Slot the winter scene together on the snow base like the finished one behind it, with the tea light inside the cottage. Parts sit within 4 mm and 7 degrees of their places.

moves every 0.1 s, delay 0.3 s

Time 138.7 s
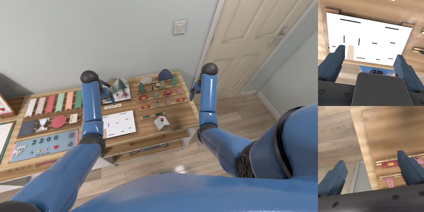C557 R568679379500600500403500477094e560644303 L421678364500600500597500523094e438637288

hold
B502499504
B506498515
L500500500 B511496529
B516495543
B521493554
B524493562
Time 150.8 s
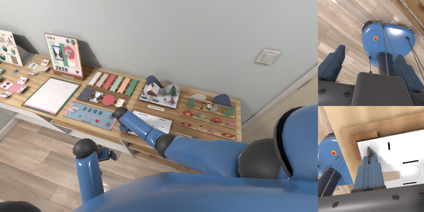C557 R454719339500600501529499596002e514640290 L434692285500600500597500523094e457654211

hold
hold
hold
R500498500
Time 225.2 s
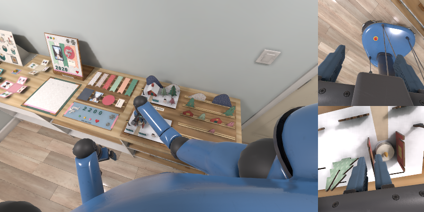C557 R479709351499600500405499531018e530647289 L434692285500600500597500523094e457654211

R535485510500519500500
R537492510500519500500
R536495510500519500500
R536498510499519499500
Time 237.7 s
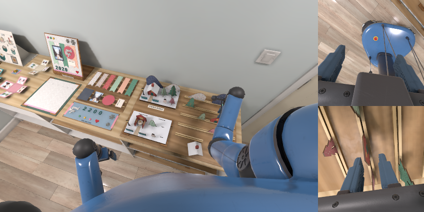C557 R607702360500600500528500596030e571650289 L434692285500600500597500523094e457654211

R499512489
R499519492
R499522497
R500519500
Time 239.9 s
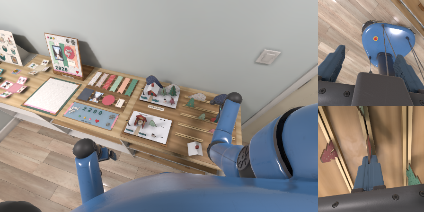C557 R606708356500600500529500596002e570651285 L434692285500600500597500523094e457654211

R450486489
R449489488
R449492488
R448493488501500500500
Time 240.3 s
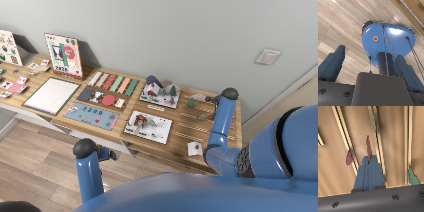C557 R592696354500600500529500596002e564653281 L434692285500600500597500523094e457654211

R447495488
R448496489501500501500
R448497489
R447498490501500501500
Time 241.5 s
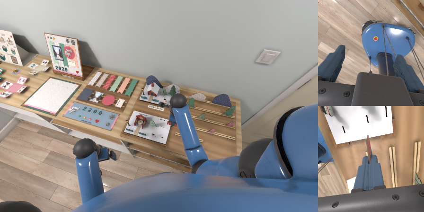C557 R524690340500600503529498596002e551656268 L434692285500600500597500523094e457654211

R447502505499500500500
R447503508499500500500
R450503511
R455504512
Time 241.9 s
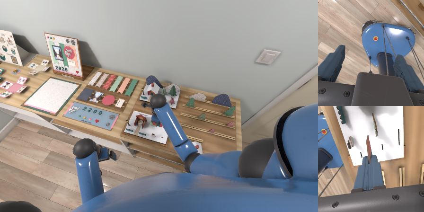C557 R500690340500600501529499596002e543654275 L434692285500600500597500523094e457654211

R463505513
R471506512
R481507509
R491506505
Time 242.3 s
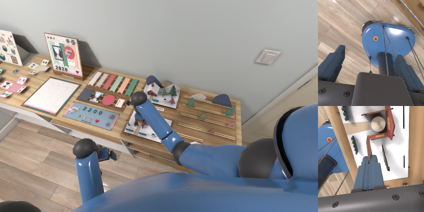C557 R479692344501600500529500596002e531649285 L434692285500600500597500523094e457654211

R497504502
R499501500
hold
hold
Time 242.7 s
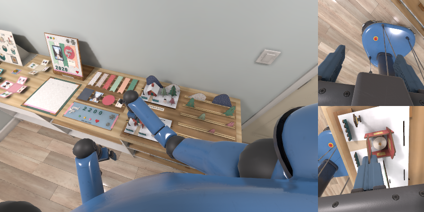C557 R470695347500600500529500596002e524645290 L434692285500600500597500523094e457654211

R500504500499500500500
R501508499
R501511499
R500514499
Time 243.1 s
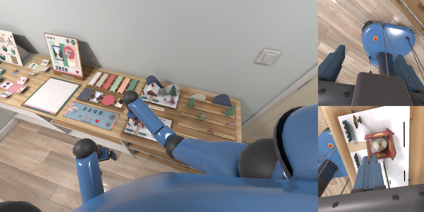C557 R469695348500600500529500596002e524645290 L434692285500600500597500523094e457654211

R500521499
R500526499
R500521500
R500511500
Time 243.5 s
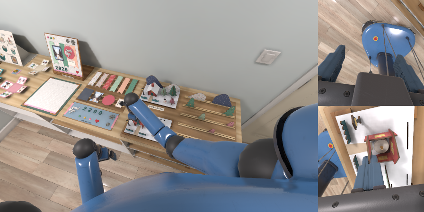C557 R469701347500600500529500596002e524645290 L434692285500600500597500523094e457654211

R500504500
hold
hold
hold
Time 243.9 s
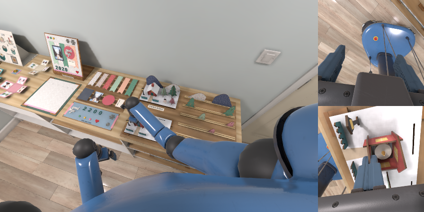C557 R469709347500600500529500596002e524645290 L434692285500600500597500523094e457654211

R501502500499500499516
hold
hold
hold
hold
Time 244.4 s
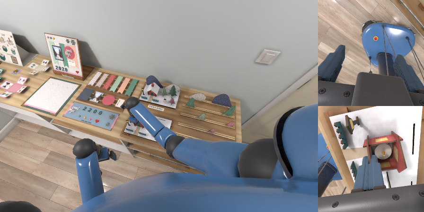C557 R469709347500600500529501596002e524645290 L434692285500600500597500523094e457654211

hold
R500493500
R500482500
R503474498
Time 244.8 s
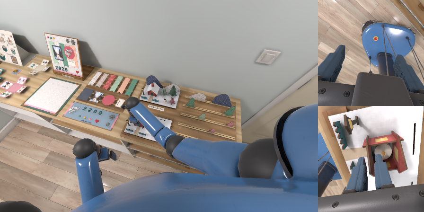C557 R470709347500600499529501596018e524645290 L434692285500600500597500523094e457654211

R510472495500499500500
R522474491500498499526
R535479486500496499500
R544484482500496499500
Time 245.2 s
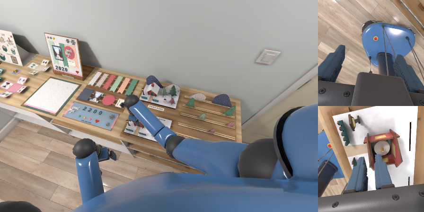C557 R470702347500600499529501596018e525645289 L434692285500600500597500523094e457654211

R547489480501496499500
R548494480502495500500
R549497480502495499500
R549500480501495498500
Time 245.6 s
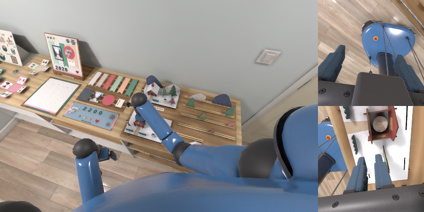C557 R484693341501600500524500597018e534651282 L434692285500600500597500523094e457654211

R549503479500495498500
R549505479500495497500
R549506480500495496500
R549507480499495496500
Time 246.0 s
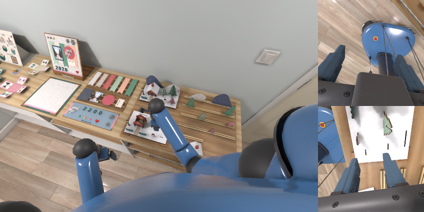C557 R505691333502600503517497598044e547656269 L434692285500600500597500523094e457654211

R549509479498496496500
R548510479497496496500
R547511479497495497500
R546512481498495497500
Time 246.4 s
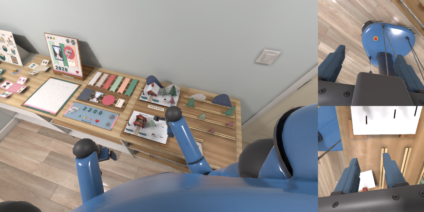C557 R527693324506600503509497600044e557657254 L434692285500600500597500523094e457654211

R543512482499496497500
R537511484500497498500
R531510487500498498500
R523508491500498498500
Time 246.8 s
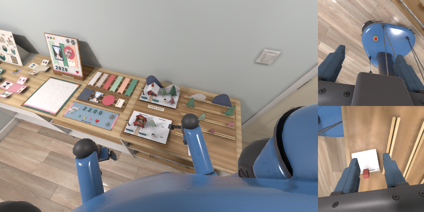C557 R547698315510600499502500600044e559655239 L434692285500600500597500523094e457654211

R515506495
R508504498
R503502499
hold
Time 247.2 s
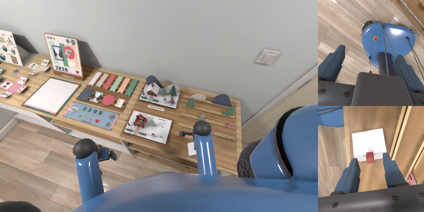C557 R561702309512599499498501600044e555653231 L434692285500600500597500523094e457654211

hold
R502509500500501500500
R504518500501502500500
R503521500501502500500
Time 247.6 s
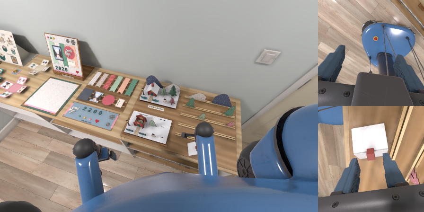C557 R563703309512599500498501600044e554653229 L434692285500600500597500523094e457654211

R501519499
R500512500
hold
hold
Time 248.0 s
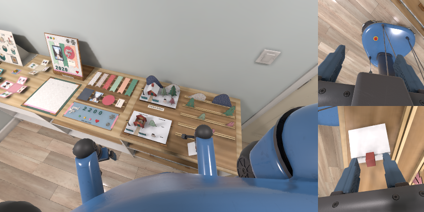C557 R564711309512599500500500600044e554652229 L434692285500600500597500523094e457654211

R500499500500500500467
hold
hold
hold
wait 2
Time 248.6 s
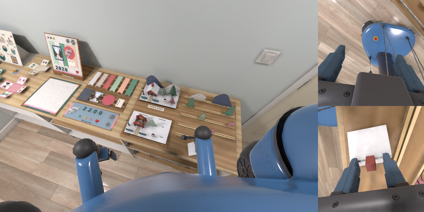C557 R564713309512599500500500600044e554652229 L434692285500600500597500523094e457654211

hold
hold
R500500500500500500495
R500500500500500500504
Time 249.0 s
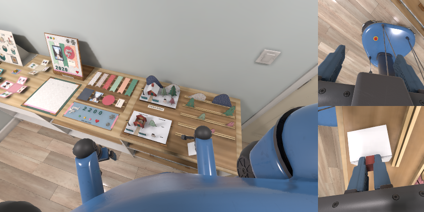C557 R564713309512599500500500600015e554652229 L434692285500600500597500523094e457654211

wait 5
R499489500
R496477500
R486469502501500500500
R475466505502500500500
R466467509507500501500
R461471513512500503500
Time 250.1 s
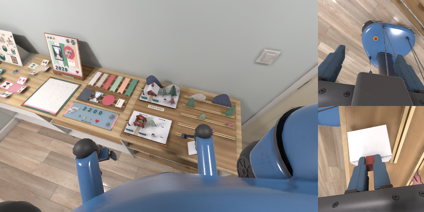C557 R563706309512599500500500600015e554652229 L434692285500600500597500523094e457654211

R457474517515501505500
R455477520515501507500
R453479521512502509500
R453481523509503509500
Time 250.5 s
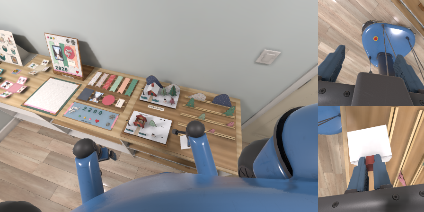C557 R548692313510599514501486599015e561653230 L434692285500600500597500523094e457654211

R452484524505504508500
R452486525502504508500
R454488525500504507500
R454490525499504505500
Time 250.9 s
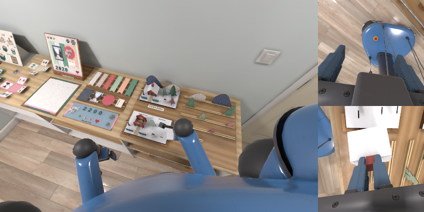C557 R527683323500596529507471595015e565654239 L434692285500600500597500523094e457654211

R455493526498504504500
R455495526497504504500
R456498526495504502500
R456502526494504500500
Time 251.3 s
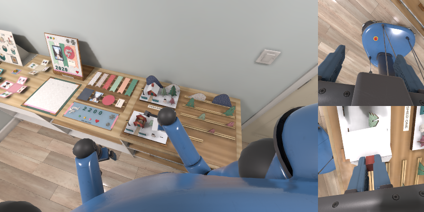C557 R506679333493595529516472595015e556657256 L434692285500600500597500523094e457654211

R458507525491504497500
R460511523489504495500
R468514518488504492500
R477515512487503491500
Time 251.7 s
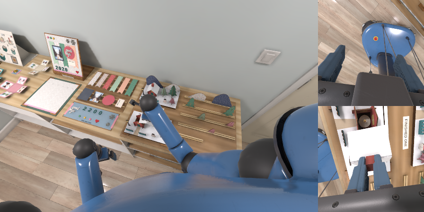C557 R487679345494598521522481595015e540654274 L434692285500600500597500523094e457654211

R484518508489502492500
R488520506492502494500
R493517503496502497500
R497513501499501499500
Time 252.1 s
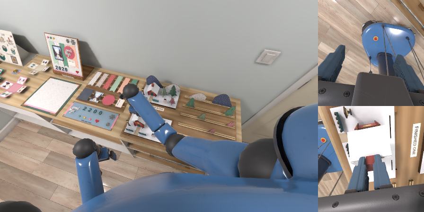C557 R474686352507600502526496596015e524644291 L434692285500600500597500523094e457654211

hold
hold
hold
hold
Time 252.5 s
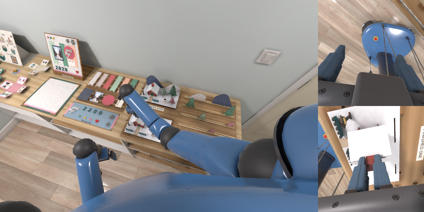C557 R471693353512599497528500596015e518639297 L434692285500600500597500523094e457654211

R502508500
R503514500499501500500
R503512500
R501507501
